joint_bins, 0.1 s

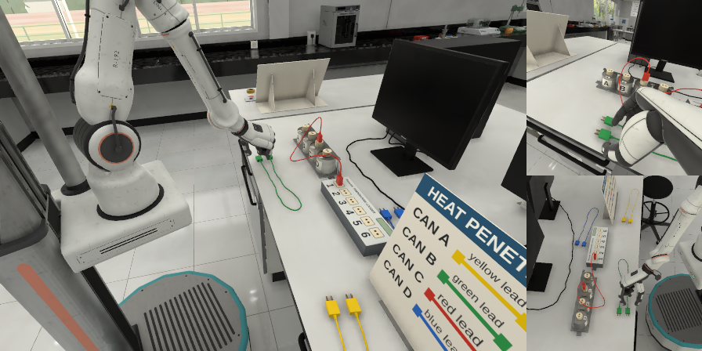R joints -12 17 141 1 -25 49, 550 159 60, 12 43 -89, 96 -28 -1, 24, tips 21 35 177, 21 98 178, 9 61 105, -14 57 94, -30 56 85. Torso joints 533. Camera 75 -687 590, 42 71 -56, 85 -53 -4

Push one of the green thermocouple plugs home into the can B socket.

127 130 128 130 126 127 45 128 128 128 128 128 128 128 128 128 128 128 128 128 128 128 128
